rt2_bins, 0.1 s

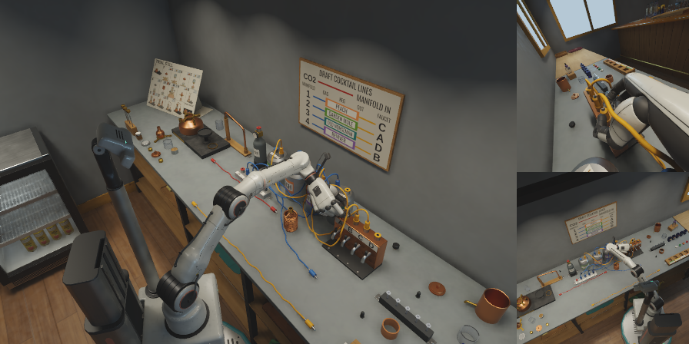R 783 200 979, 71 -27 -65, -32 -95 4, 1, tips 26 51 152, 27 83 156, 9 64 89, -14 60 80, -31 59 72. Base. Camera 250 -774 2029, 13 78 -61, 98 -21 -6

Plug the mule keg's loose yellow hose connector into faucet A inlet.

0 129 128 130 128 128 128 255 126 117 134 126 139 135 128 127 133 128 126 131 128 128 131 128 128 128
